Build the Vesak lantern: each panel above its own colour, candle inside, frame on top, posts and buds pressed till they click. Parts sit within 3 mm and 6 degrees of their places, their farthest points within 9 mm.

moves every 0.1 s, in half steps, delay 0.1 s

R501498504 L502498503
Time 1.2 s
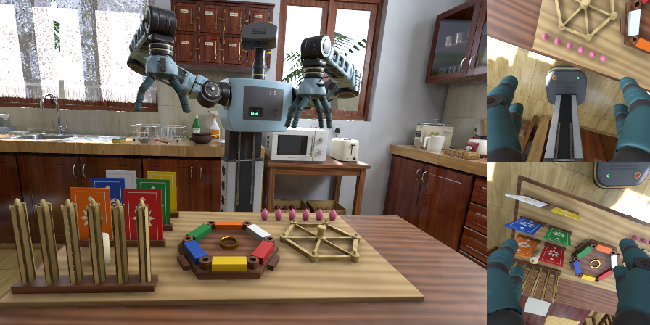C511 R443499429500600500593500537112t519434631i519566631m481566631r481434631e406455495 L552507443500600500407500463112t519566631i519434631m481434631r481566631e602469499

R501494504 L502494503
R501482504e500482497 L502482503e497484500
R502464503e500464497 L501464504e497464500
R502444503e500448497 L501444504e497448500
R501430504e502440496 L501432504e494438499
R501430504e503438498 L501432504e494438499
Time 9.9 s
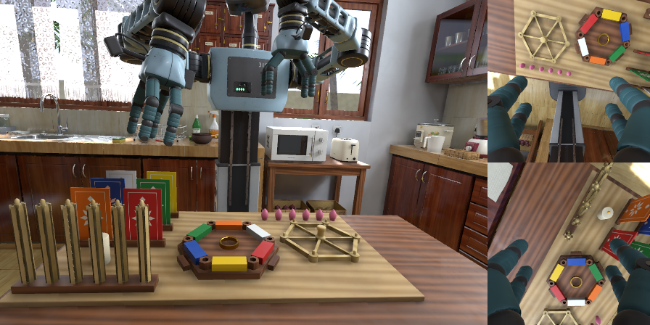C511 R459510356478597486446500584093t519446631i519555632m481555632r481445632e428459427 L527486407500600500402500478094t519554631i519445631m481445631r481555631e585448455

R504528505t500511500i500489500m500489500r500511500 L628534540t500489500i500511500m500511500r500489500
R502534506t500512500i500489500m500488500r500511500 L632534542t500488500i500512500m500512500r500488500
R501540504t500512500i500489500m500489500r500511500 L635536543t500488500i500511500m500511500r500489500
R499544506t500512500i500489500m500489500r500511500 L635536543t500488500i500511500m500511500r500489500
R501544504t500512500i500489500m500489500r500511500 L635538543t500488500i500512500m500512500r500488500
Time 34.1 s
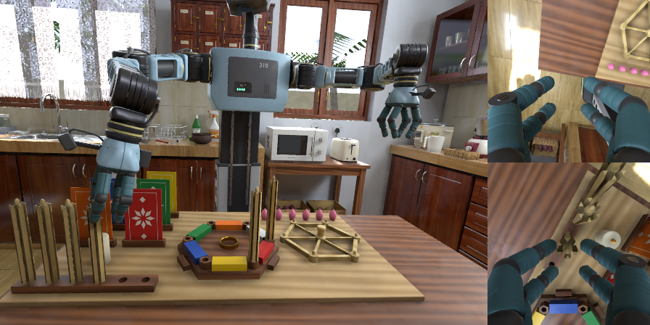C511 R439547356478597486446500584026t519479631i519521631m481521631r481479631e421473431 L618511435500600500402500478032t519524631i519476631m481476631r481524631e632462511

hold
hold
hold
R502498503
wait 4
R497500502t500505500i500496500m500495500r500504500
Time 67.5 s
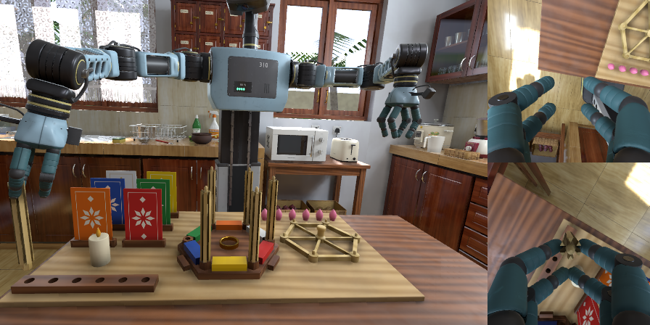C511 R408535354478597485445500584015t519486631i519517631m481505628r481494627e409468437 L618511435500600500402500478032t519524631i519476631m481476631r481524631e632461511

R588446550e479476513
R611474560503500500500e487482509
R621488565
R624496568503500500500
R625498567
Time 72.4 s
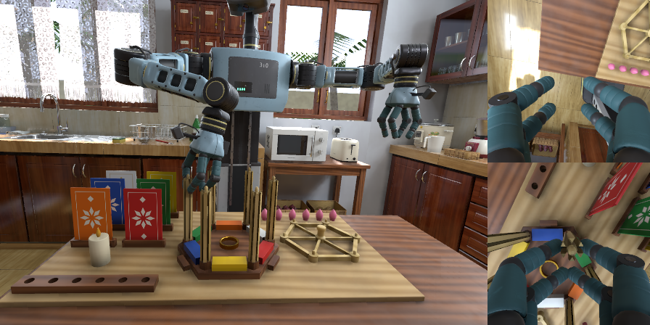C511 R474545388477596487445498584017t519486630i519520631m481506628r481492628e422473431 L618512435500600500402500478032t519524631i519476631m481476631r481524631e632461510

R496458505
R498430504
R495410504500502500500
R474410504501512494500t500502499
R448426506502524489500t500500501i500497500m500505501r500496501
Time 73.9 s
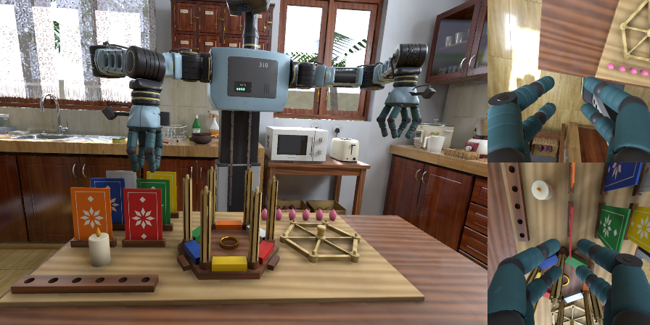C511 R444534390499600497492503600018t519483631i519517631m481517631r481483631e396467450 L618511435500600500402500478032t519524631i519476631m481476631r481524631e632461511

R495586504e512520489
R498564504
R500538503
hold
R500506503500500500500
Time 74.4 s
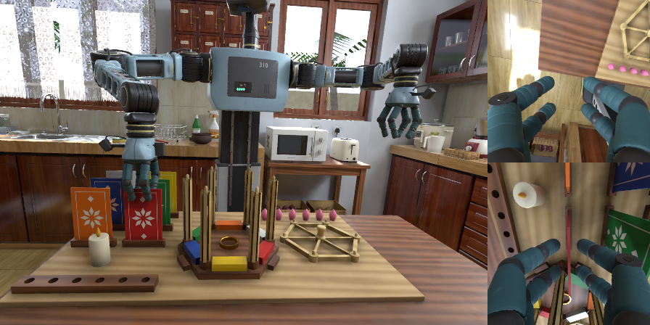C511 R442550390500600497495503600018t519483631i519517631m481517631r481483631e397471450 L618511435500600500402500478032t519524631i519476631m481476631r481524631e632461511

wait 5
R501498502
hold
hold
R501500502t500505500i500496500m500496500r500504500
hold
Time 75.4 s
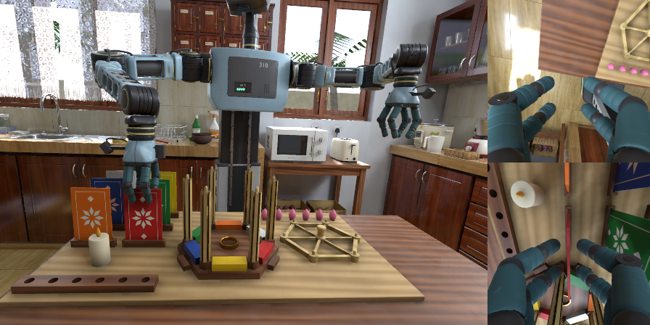C511 R442551390500600497495503600018t519483631i519517631m481517631r481483631e397471449 L618511435500600500402500478032t519524631i519476631m481476631r481524631e632461511

R500502503t500505500i500496500m500496500r500504500
Rt500505500i500496500m500496500r500504500
Rt500505500i500496500m500496500r500504500
Rt500505500i500496500m500496500r500504500
Rt500505500i500496500m500496500r500504500
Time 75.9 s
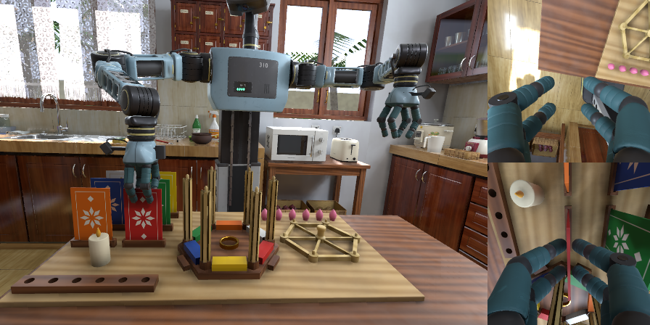C511 R442552390500600497495503600003t519491631i519511631m481511631r481489631e397471449 L618511435500600500402500478032t519524631i519476631m481476631r481524631e632461511

R500496503i500496500m500495500r500504500
R500482503t500500499i500501500m500501500r500504500
R500462503t500504498i500497499m500497499r500502499
R500440503t500509496i500490495m500489495r500509496
R501422504500498500500t500513494i500482491m500481491r500515492
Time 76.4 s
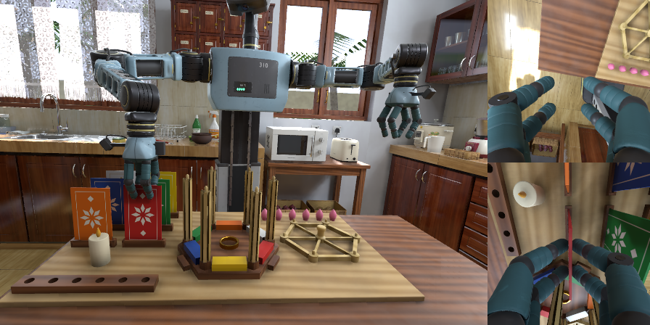C511 R442548390500600497495503600000t519493631i519510631m481510631r481493631e396470450 L618511435500600500402500478032t519524631i519476631m481476631r481524631e632461511

R500398503500488500500t500513494i500480490m500480490r500517491
R500378503501476502500i500480490
R500362500501466502500m500482490
R500356500503462500500
R506354501503460500500
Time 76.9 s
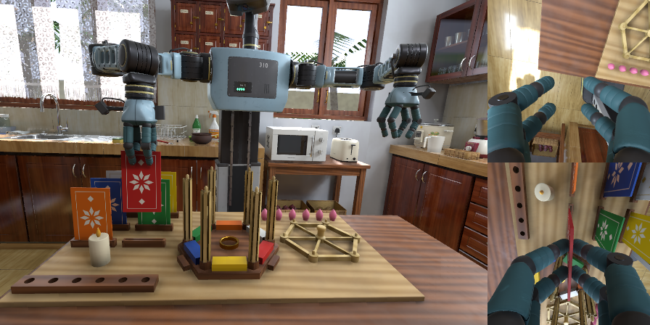C511 R442529391500600497485503599000t519495631i519509631m481507631r481494630e394465452 L618511435500600500402500478032t519524631i519476631m481476631r481524631e632461510

R516358498503458500500e513464481 Le502500496
R547380493503456500500
R581408486501454502500
R614446479501454502500
R633472475501456502500
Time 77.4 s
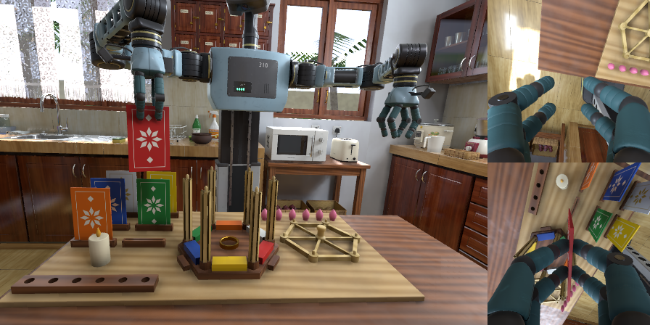C511 R448503389501600498458502591000t519495631i519509631m481507631r481493630e397459448 L618511435500600500402500478032t519524631i519476631m481476631r481524631e632461510

R643490475500460500500
R644496477500460500500
R645498478500460500500
R644500477500460500500
R646500476500462500500
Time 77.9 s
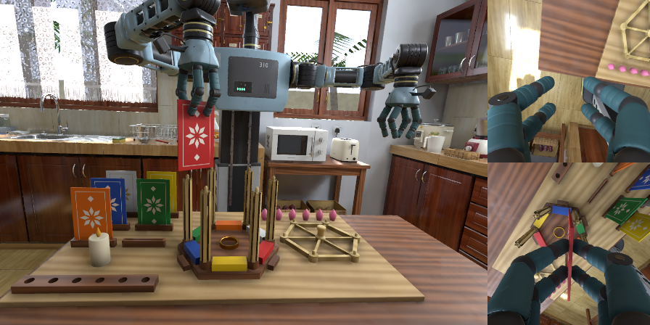C511 R475500384500600499433500574000t519495631i519509631m481507631r481493630e417458432 L618511435500600500402500478032t519524631i519476631m481476631r481524631e632461511

R646500476499462498500
R643500475499462498500
R635502478499462498500
R604514483499470498500
R572522490499480498500
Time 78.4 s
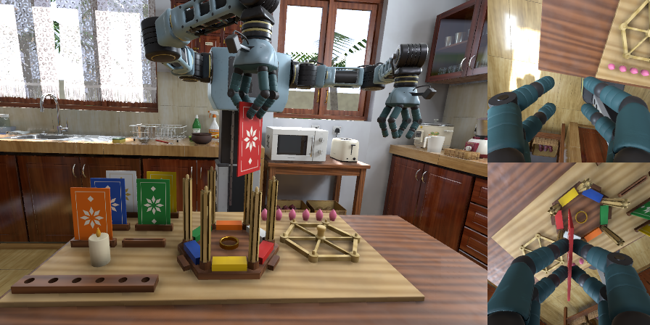C511 R507500379499600501414499551000t519495631i519509631m481507631r481493630e444456424 L618511435500600500402500478032t519524631i519476631m481476631r481524631e632461511

R535522494
Rt500511495r500517491
R500506500
hold
hold
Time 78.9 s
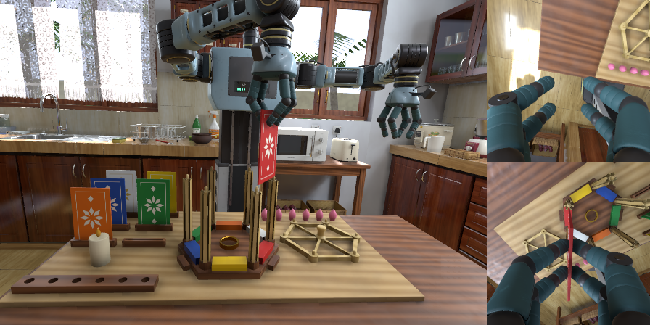C511 R514503377500600500411500546000t519495631i519508631m481507631r481493630e454457424 L618511435500600500402500478032t519524631i519476631m481476631r481524631e632461511

hold
R498504504500496500500
R497512502500492500500
R495520504500492500500
R495524504500494500500
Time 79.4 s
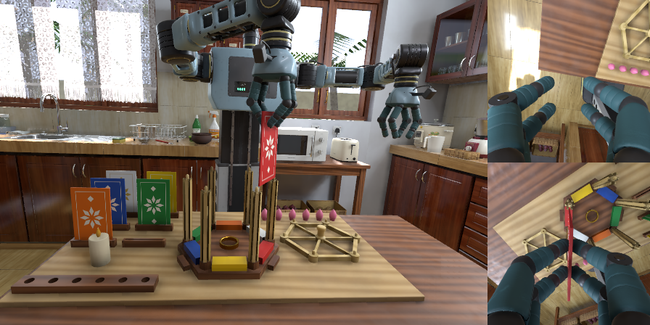C511 R514504377500600500410500544000t519495631i519508631m481507631r481493630e454457424 L618511435500600500402500478032t519524631i519476631m481476631r481524631e632461511

R495530504
R497536502500498500500
R497556502
R497576502
R497596502
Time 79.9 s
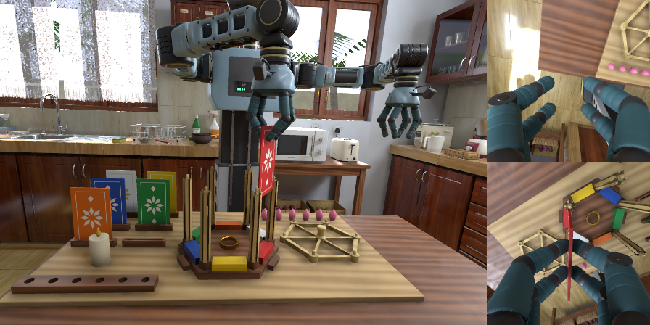C511 R514512378499600500409499542000t519495631i519508631m481507631r481493630e453461424 L618511435500600500402500478032t519524631i519476631m481476631r481524631e632461511

R497610502
R497614502500500500500
R498610504
R497592502
R497572502
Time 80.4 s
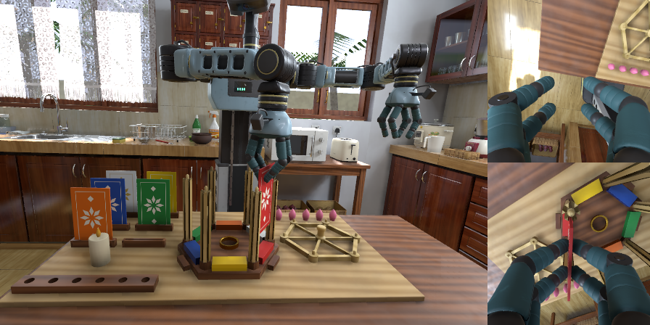C511 R514534377499600501409499542000t519495631i519508631m481507631r481493630e455470425 L618511435500600500402500478032t519524631i519476631m481476631r481524631e632461511

R497552502
R497540502r500518490
R497524502
hold
hold
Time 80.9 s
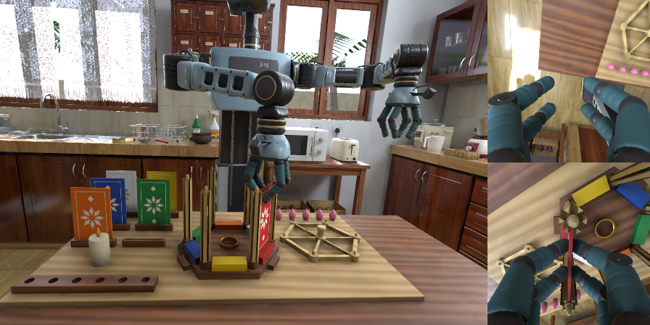C511 R514544377499600501409499542000t519495631i519508631m481507631r481494630e456475426 L618511435500600500402500478032t519524631i519476631m481476631r481524631e632461511

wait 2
Rt500508496i500485493m500487493r500513493
R498500501t500503499i500495498m500495498r500505498
Rt500499500i500501500m500501500r500499500
R497498502t500497500i500503500m500503500r500497500
R497486502t500495500i500505500m500505500r500495500
R497468502t500488500i500510500m500510500r500489500
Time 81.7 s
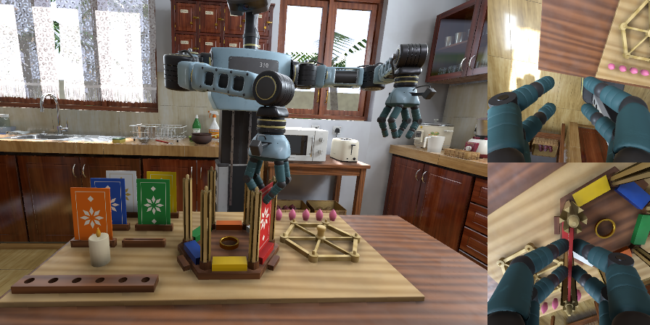C511 R514544377499600500409499542000t519494631i519510631m481509631r481492631e457475426 L618511435500600500402500478032t519524631i519476631m481476631r481524631e632461511

R497436502t500490500i500507500m500507500r500492500
R491414504500502500500t500494500i500503500
R460414507500510500500
R424432511500522500500
R390458516500532500500
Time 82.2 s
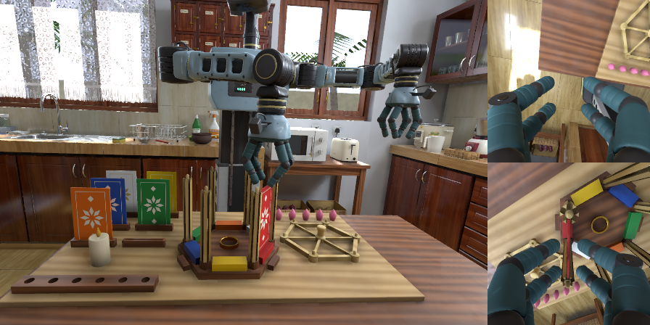C511 R513532378499600500410499543019t519483631i519518631m481517631r481483631e452470425 L618511435500600500402500478032t519524631i519476631m481476631r481524631e632461511

R367478518499540498500
R356492520499542498500
R354498520500544500500e375494536
R354500520500544500500e383488543
R354500520500544500500e390490550
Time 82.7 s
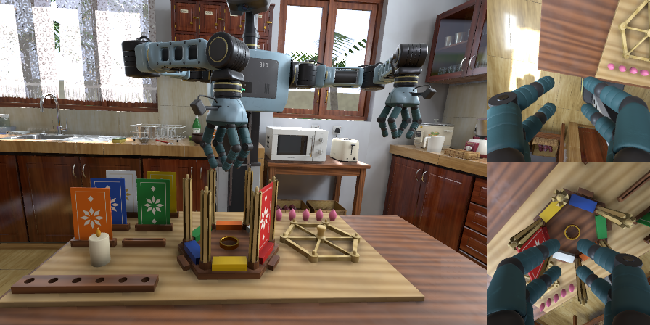C511 R488527380500600499423501564018t519483631i519517631m481517631r481483631e427468428 L618511435500600500402500478032t519524631i519476631m481476631r481524631e632461511

R354500520500546500500
R352500521500546500500
R352500521500544500500
R355500522500544500500
R355500522500544500500
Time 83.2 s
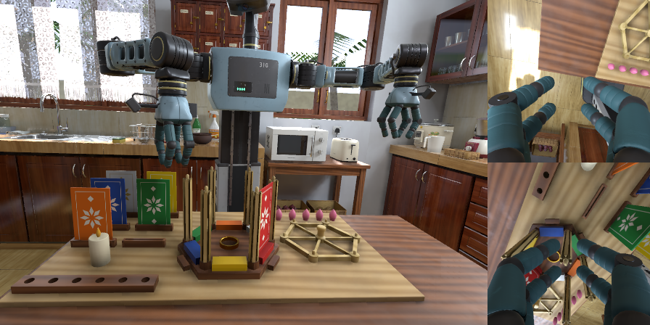C511 R459527383501600498447502585018t519483631i519517631m481517631r481483631e406466440 L618511435500600500402500478032t519524631i519476631m481476631r481524631e632461511

R356500520500544500500
R356500520500544500500
R358502519500544500500
R364512520498542501500
R374526517498538501500
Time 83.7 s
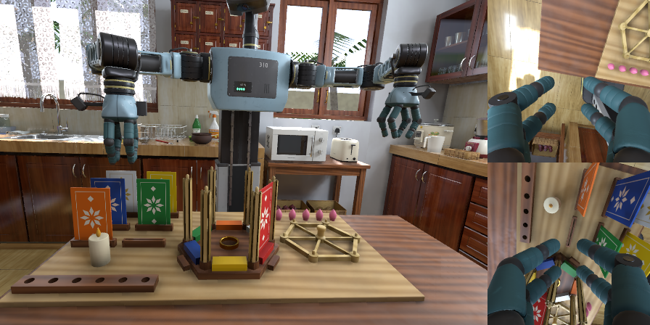C511 R433527386501600497472503596018t519483631i519517631m481517631r481483631e392464455 L618511435500600500402500478032t519524631i519476631m481476631r481524631e632461511

R405556515498530501500
R438582510
R468598506501510502500
R485596503
R495582504
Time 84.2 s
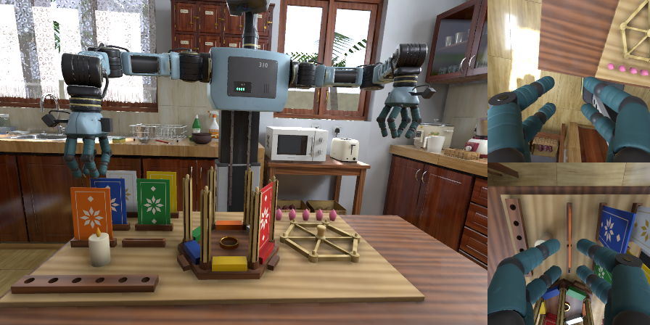C511 R412539389500600497494503600018t519483631i519517631m481517631r481483631e388465461 L618511435500600500402500478032t519524631i519476631m481476631r481524631e632461510

R500562503
R500536503
hold
R500504503497500500500
hold
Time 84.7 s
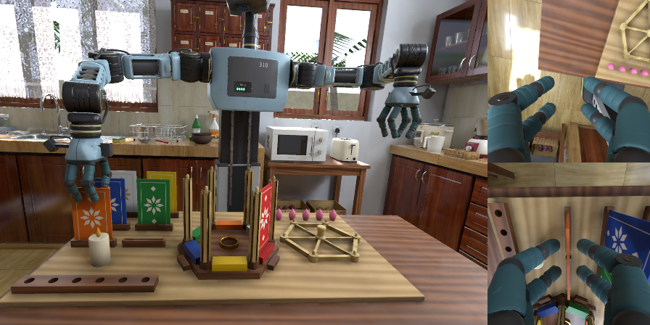C511 R412551389500600498495502600018t519483631i519517631m481517631r481483631e390468459 L618511435500600500402500478032t519524631i519476631m481476631r481524631e632461510

hold
hold
R501500502t500505500i500496500m500496500r500504500
R503500500
Rt500505500i500496500m500496500
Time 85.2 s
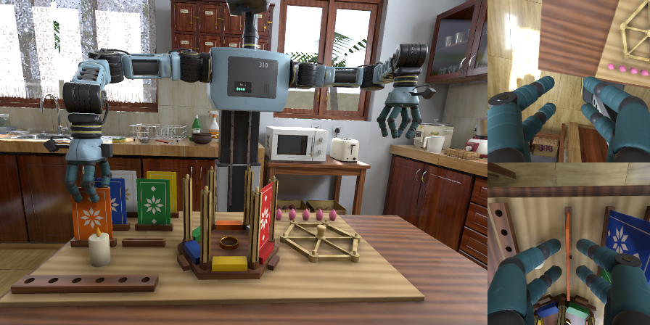C511 R412551389500600497495503600014t519485631i519516631m481516631r481484631e390468459 L618511435500600500402500478032t519524631i519476631m481476631r481524631e632461510

Rt500505500i500495500m500496500r500504500
Rt500505500m500496500
Rt500505500i500495500m500496500r500504500
Rt500505500i500495500m500496500r500504500
R500496503t500504500i500495500m500496500
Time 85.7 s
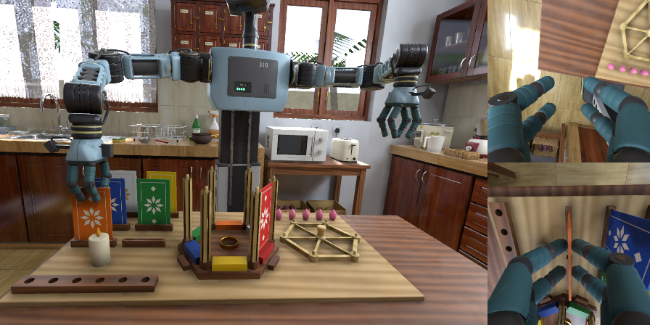C511 R412551389500600497495503600001t519492631i519510631m481510631r481489631e390468459 L618511435500600500402500478032t519524631i519476631m481476631r481524631e632461510

R500482503t499500500i500501500m500495500r500504501
R500464503t500500499m500501500r500504500
R501442504i500501499r500502500
R501422504t500507497i500490496m500492496r500506497
R501398504502500499500t500512495i500483492m500483492r500512493
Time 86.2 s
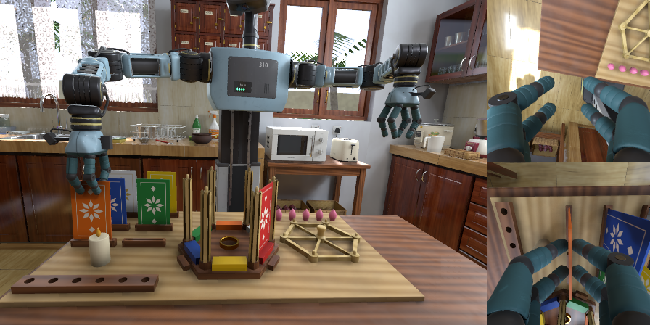C511 R412545389500600496495504600002t519493631i519510631m481510632r481493631e389467460 L618511435500600500402500478032t519524631i519476631m481476631r481524631e632461510

R500378503t500514494i500478490m500478490r500518490
R501364502m500481490
R500358500t500513494m500482491
R506356501503500500500
R515358504
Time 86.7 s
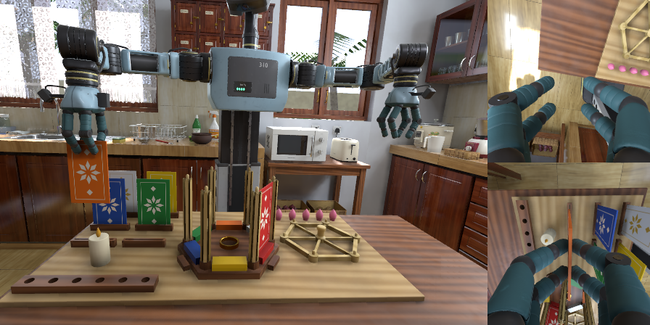C511 R412524389500600497495503600000t519495631i519508631m481507631r481494630e387463463 L618511435500600500402500478032t519524631i519476631m481476631r481524631e632461510

R545380511e510480480 Le502500496
R580408521e514484475
R612442528e519488469
R630470532503500500500e525494462
R639488535
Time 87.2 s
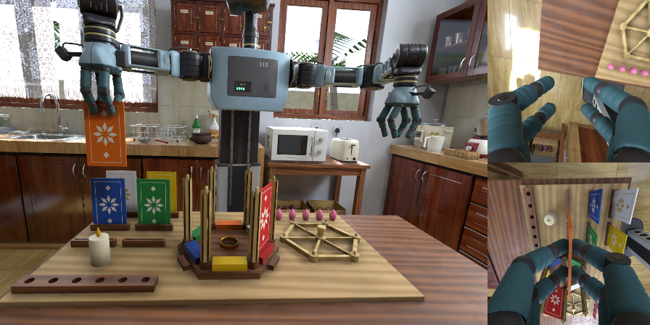C511 R425501392500600497495503600000t519495631i519508631m481507631r481494630e388459460 L618511435500600500402500478032t519524631i519476631m481476631r481524631e632461510

R642498535
R643500537
R644500538
R644500538
R644500538502500499500e565498430
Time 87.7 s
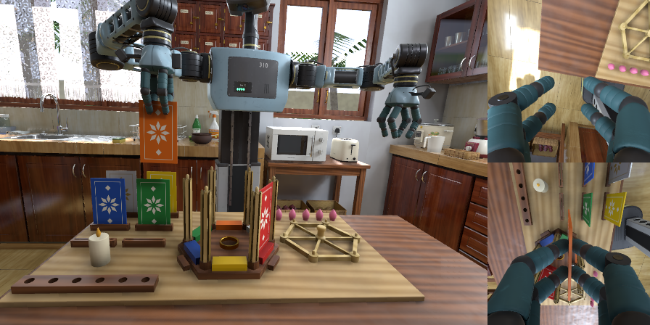C511 R453500399499600498495502600000t519495631i519508631m481507631r481494630e395459450 L618511435500600500402500478032t519524631i519476631m481476631r481524631e632461510

R645500536e574496429
R643500537e583494430
R640500536503500498500e592494433
R632502535
R604514528
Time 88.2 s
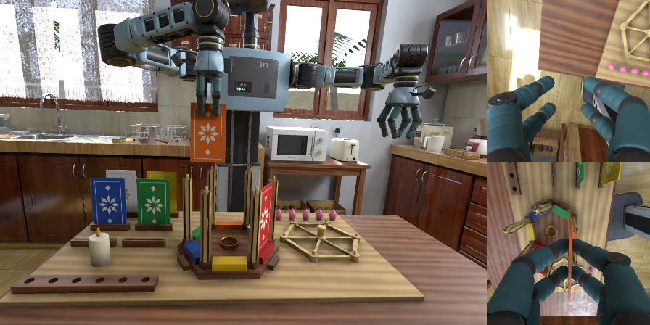C511 R482500406499600499495500600000t519495631i519508631m481507631r481494630e410458436 L618511435500600500402500478032t519524631i519476631m481476631r481524631e632461510

R571522520
R538522512
hold
hold
Rt500513493i500479488r500516491
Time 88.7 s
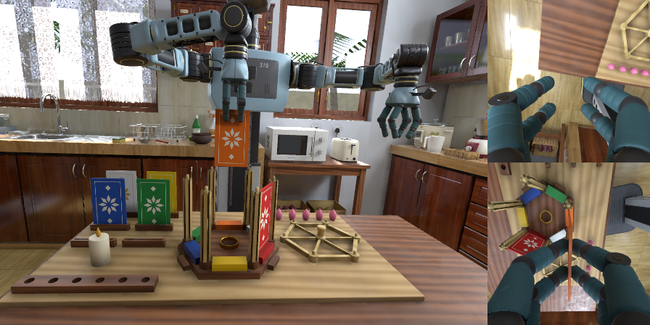C511 R494503409500600500495500600000t519495631i519508631m481507631r481494630e421459430 L618511435500600500402500478032t519524631i519476631m481476631r481524631e632461511

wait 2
R497504502500496500500
R496512501502494499500
R496520501502494499500
R496528501
R498534501500498500500
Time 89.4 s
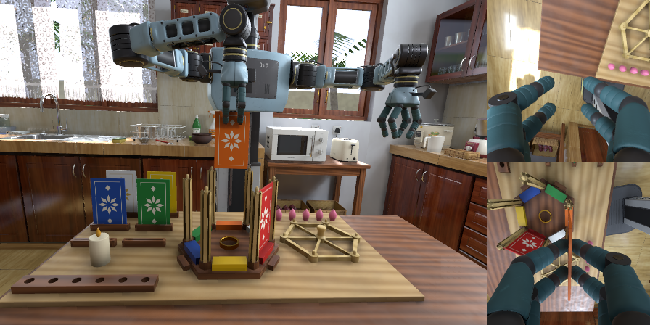C511 R494505409500600501493499600000t519495631i519508631m481507631r481494630e421460430 L618511435500600500402500478032t519524631i519476631m481476631r481524631e632461511

R498542501
R500560503
R497582502
R497600502
R497608502
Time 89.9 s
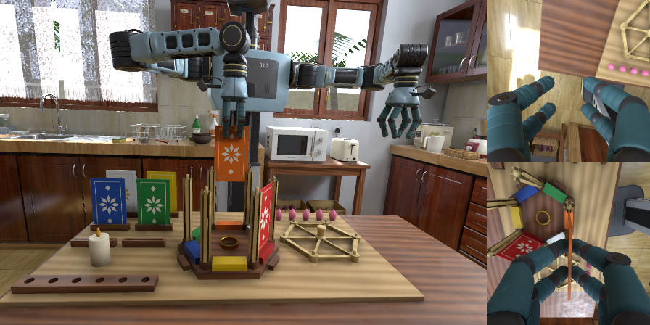C511 R494515409500600501492499600000t519495631i519508631m481507631r481494630e420464431 L618511435500600500402500478032t519524631i519476631m481476631r481524631e632461511

R497608502
R498602504
R498584504
R498566504
R497548502
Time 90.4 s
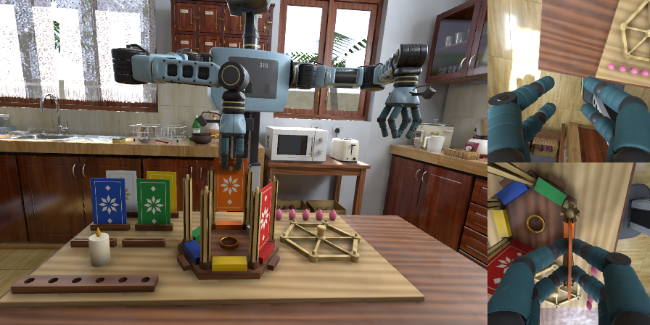C511 R493536409500600501492499600000t519495631i519508631m481507631r481494630e421473431 L618511435500600500402500478032t519524631i519476631m481476631r481524631e632461511

R497538502
hold
R498512501
Rt500514493m500483492r500516492
hold
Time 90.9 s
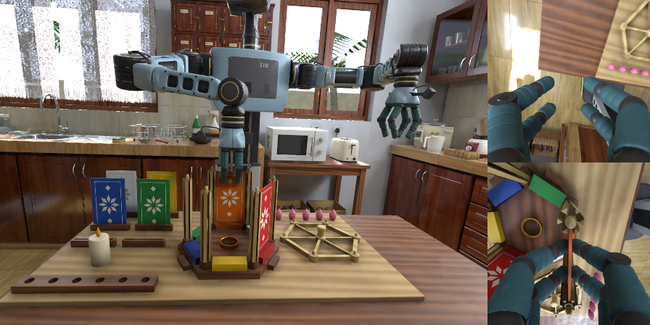C511 R493543409500600501492499600000t519495631i519508631m481507631r481494630e421476432 L618511435500600500402500478032t519524631i519476631m481476631r481524631e632461511

hold
R498500501t500507497i500489495m500491496r500508496
Rt500499500i500499500m500500499r500500499
Rt500498500i500502500m500502500r500498500
R498498501t500496500i500504500m500504500r500496500
R498486501t500490499i500509499m500509500r500491500
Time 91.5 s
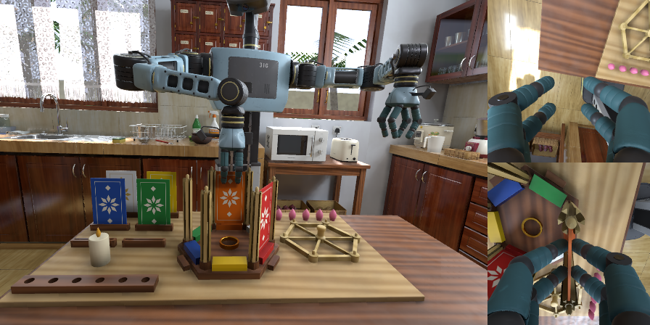C511 R493543409500600501492499600000t519493631i519509631m481509631r481492630e421476432 L618511435500600500402500478032t519524631i519476631m481476631r481524631e632461510

R498468501t500490500i500509499m500509500r500490500e499480496
R498440501t500493500i500505500m500506500r500494501
R492418503m500502500
R465418506
R431432508498502501500
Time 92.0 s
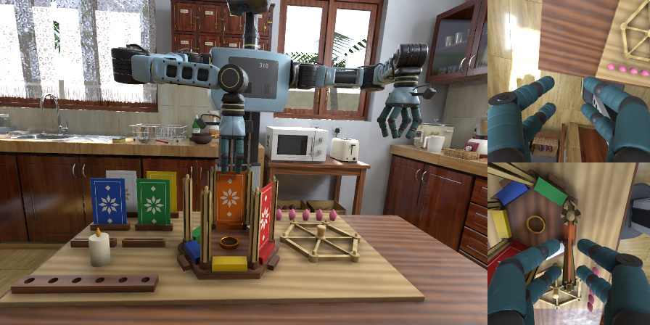C511 R493534409500600501492499600018t519483631i519517631m481517631r481483631e420472431 L618511435500600500402500478032t519524631i519476631m481476631r481524631e632462511

R397458508
R375478509497502500500
R362492511497502500500
R359498514
R358498512498502501500
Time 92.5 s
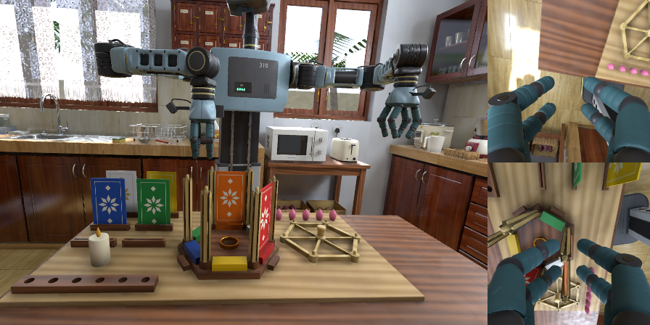C511 R472527410501600499493501600018t519483631i519517631m481517631r481483631e404467441 L618511435500600500402500478032t519524631i519476631m481476631r481524631e632462511

R361502512498502501500
R369516511498502501500
R382534512498502501500
R411562508
R443584507
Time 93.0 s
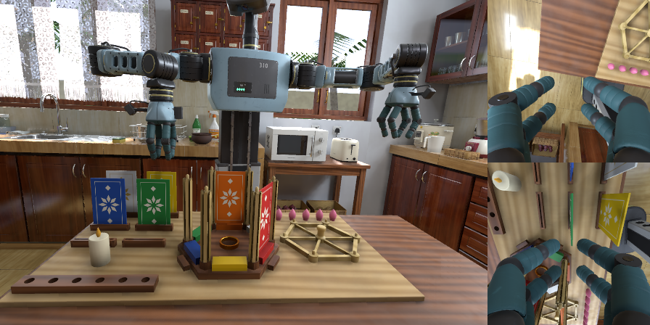C511 R446530411501600497495503600018t519483631i519517631m481517631r481483631e388464461 L618511435500600500402500478032t519524631i519476631m481476631r481524631e632462510

R472596503
R490594503
R497578502498500501500
R498558504
R498534504
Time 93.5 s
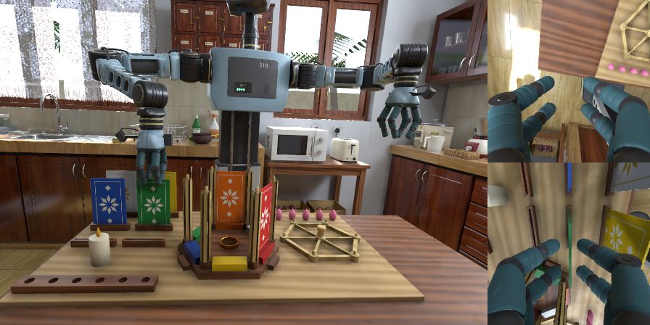C511 R441548411500600498495502600018t519483631i519517631m481517631r481483631e387467463 L618511435500600500402500478032t519524631i519476631m481476631r481524631e632462510

hold
R501506502
hold
hold
hold
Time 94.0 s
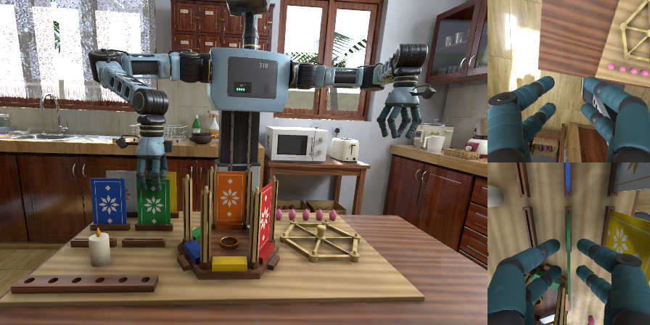C511 R441551412500600497495503600018t519483631i519517631m481517631r481483631e388468462 L618511435500600500402500478032t519524631i519476631m481476631r481524631e632462510

Rt500504500i500495500m500495500r500506500
R500500503
Rt500504500i500495500r500506500
Rt500504500i500495500m500495500r500506500
Rt500504500i500495500m500495500r500506500
Rt500504500i500495500m500495500r500506500
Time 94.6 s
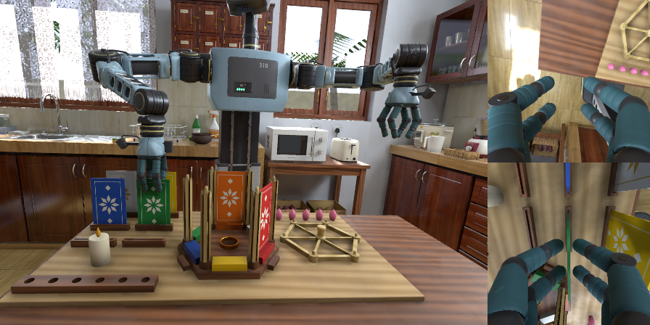C511 R441551412500600497495503600008t519487631i519512631m481512631r481489631e388468462 L618511435500600500402500478032t519524631i519476631m481476631r481524631e632462510

Rt500504500i500495500m500495500r500505500
R500496503t500504500i500499500m500499500r500501499
R500482503t500504500m500501500
R500464503t500502499i500494498m500494498r500508497
R500444503t500506496i500485493m500486493r500515493
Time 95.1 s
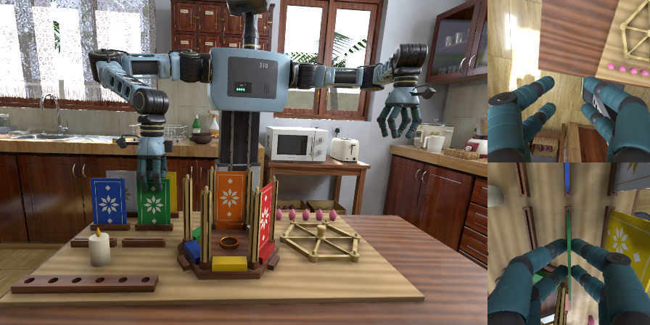C511 R441551412500600497495503600001t519492631i519509632m481509632r481492632e388468462 L618511435500600500402500478032t519524631i519476631m481476631r481524631e632462510

R501426504t500510494i500478488m500479489r500521489
R500402503500490500500t500511494m500479489r500521489
R500382500500478500500i500481490
R499368498501468502500
R502360499501464502500
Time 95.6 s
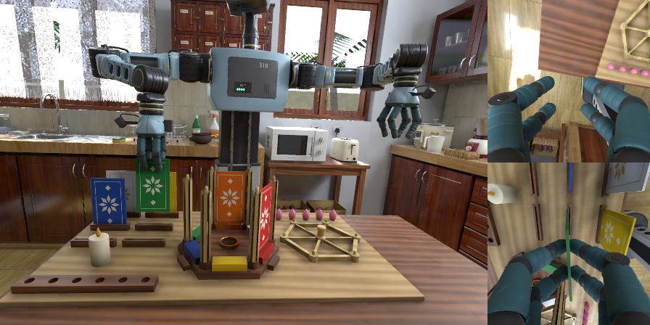C511 R441535412500600496491504600000t519493630i519506631m481508631r481494631e386464466 L618511435500600500402500478032t519524631i519476631m481476631r481524631e632462510

R503358498503462500500
R508362494503458500500
R523382491503454500500e516480464 Le500500497
R540408483501452502500e527484448
R558440478501452502500e535486432 Le500500497
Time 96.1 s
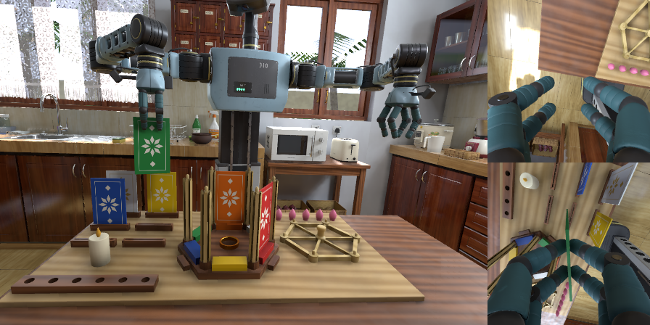C511 R442508410501600497464503593000t519493630i519506631m481508631r481494631e386461465 L618511435500600500402500478032t519524631i519476631m481476631r481524631e632462510

R570464471501450502500e546490427
R579482470503450500500e551496424 Le502496499
R582492467501450502500e555496426
R585496468500452500500e560498426
R585498468500452500500
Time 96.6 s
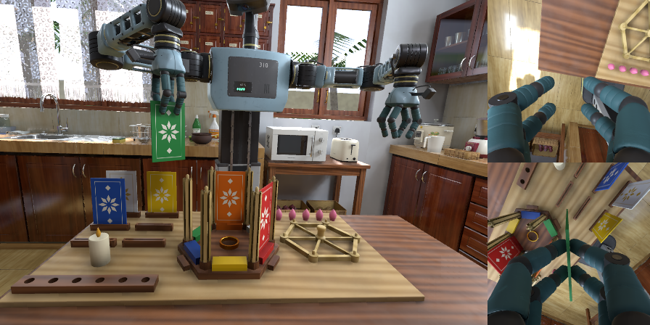C511 R456500405500600499435501576000t519493630i519506631m481508631r481494631e395459450 L618511435500600500402500478032t519524631i519476631m481476631r481524631e632461510

R585498468500452500500
R580502471500454500500
R565514477500462500500
R544522485499474498500
R522522494499486498500
